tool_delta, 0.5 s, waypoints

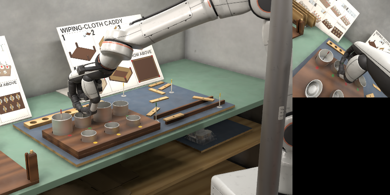R -200 540 1361, -7 99 8, -66 -11 74, 0, tips 25 56 154, 27 76 156, 9 64 89, -15 60 80, -31 60 72. Base. Camera 1413, 0 34 94, 100 1 0

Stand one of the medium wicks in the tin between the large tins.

R500500503500500498501t501500500i500499500m500500500r500500501l501500500 B500500500
